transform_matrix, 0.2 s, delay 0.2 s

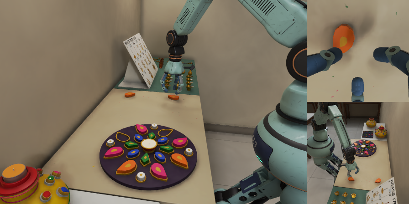R 357 -368 824, 1 1 -100, 29 96 1, 47, tips 0 -32 146, 27 16 147, -28 16 147. Base. Camera 350 611 1209, 10 -90 -43, -99 -12 3
matrix: -0.957 0.290 0.006 0.357 0.290 0.957 0.008 -0.368 -0.003 0.010 -1.000 0.824; gripper: 0.047; thumb: 0.000 -0.032 0.146; index: 0.027 0.016 0.147; middle: -0.028 0.016 0.147
base: 0.000 0.000 0.000

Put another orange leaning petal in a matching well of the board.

matrix: -0.957 0.291 0.005 0.348 0.291 0.957 0.002 -0.392 -0.004 0.003 -1.000 0.800; index: 0.028 0.016 0.147
